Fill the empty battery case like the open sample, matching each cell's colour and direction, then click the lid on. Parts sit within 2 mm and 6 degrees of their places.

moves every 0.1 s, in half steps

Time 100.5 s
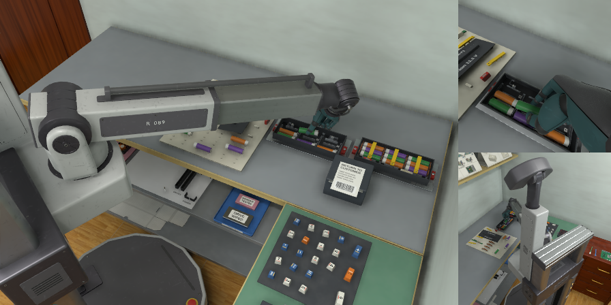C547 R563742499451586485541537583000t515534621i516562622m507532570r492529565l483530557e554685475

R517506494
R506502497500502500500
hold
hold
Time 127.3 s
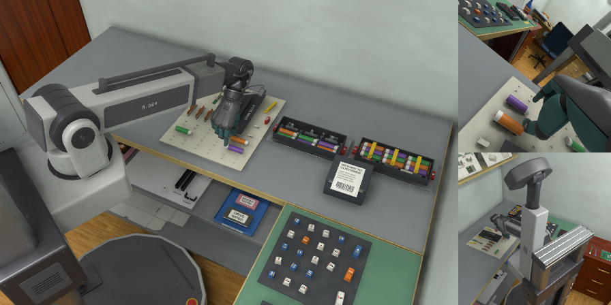C547 R495743494501600501454501411020t515520622i515575623m507536587r491531578l482533570e486687504

R509528487500500503500t500505500i500490499
R506532487500500503500t500504500
R504528493t500504500i500499500
R503520497
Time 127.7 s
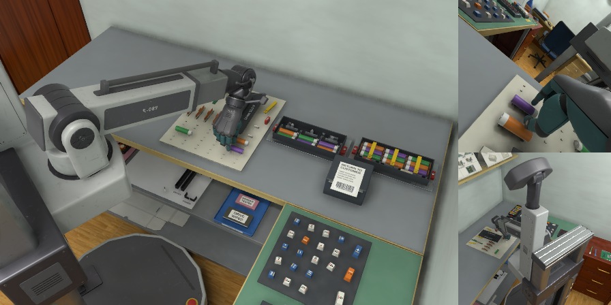C547 R496749492500600501454500411010t515525622i515565622m507536587r491531578l482533570e488693503

R501512499t500504500i500500501
Rt500504500
Rt499504500i500498500
Rt500504500i501496499
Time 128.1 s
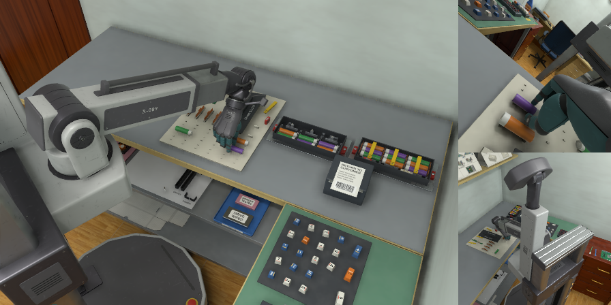C547 R496751492500600500454500411005t515530622i515565623m507536587r491531578l482533570e488694502

Rt500504500i501495499
Rt500504500i500499500
Rt500502499i499504500r500500499
Rt500506498i500498500m500500497r500500497l501499499
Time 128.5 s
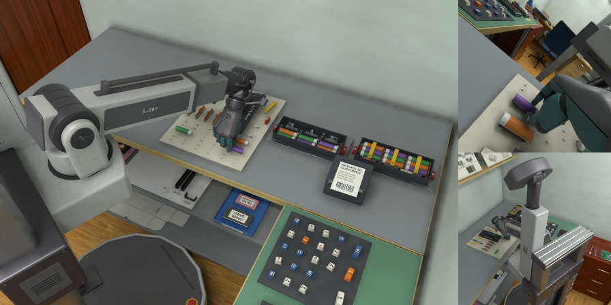C547 R496751492500600501454500411002t515533622i515565623m507536587r491531578l482532570e488694503

R503500500499500501500t501511496i501491498m500498496r500499496l501499496
Rt502512496i502490498m500498496r500499496l502499496
Rt502514495i502488497m500498496r500499496l502500496
Rm500498496r500499496l502500496
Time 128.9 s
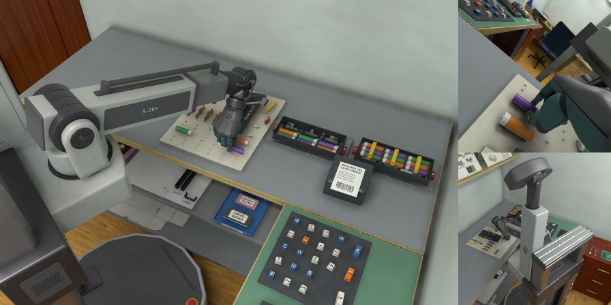C547 R496751492499600500454500411000t515535621i516563622m507534582r492530574l483531565e488694503

Rt501513496m500499496r500499496l501499496
R500496500m500499496r500499496l500499496
R501488499m500499496r500499496l500499496
R504474498500498500500m500499496r500499496
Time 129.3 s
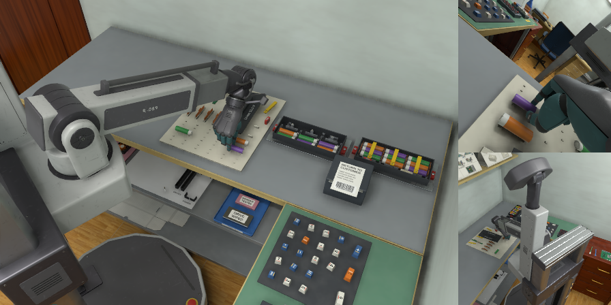C547 R496750492500600500454500411000t515535622i516563622m507533577r492529570l483530560e488693503

R513460498501494499500m500499496r500499496l501500498
R537452498504476498500m500499496r500500496l500501498
R562452497506458500500
R582458499507446498500m500500497r500500497
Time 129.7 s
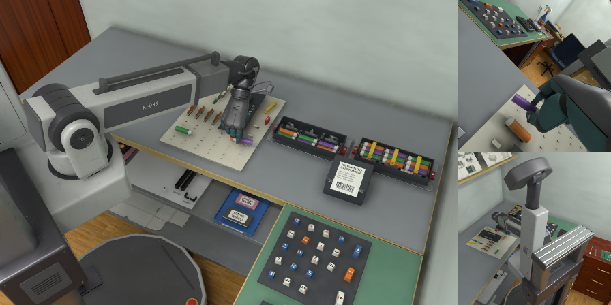C547 R505739492500600503473503404000t515536622i516563622m507531573r492529566l483531557e490685502

R591468504507438498500
R594478513508432500500m500501498r500500497
R590488520508432500500
R585494523508432500500
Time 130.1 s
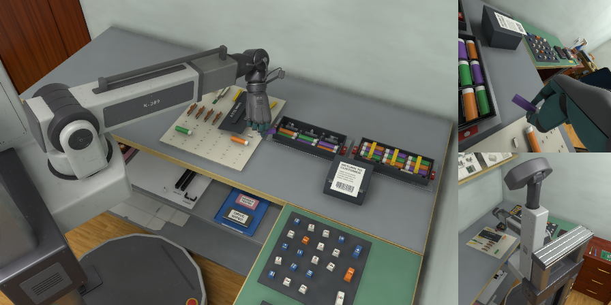C547 R523735495497600508520509402000t515536622i516563622m507532570r492528564l483531556e496679502

R578500528510432501500
R574502532509432502500
R565502535509432502500
R558500537507432504500
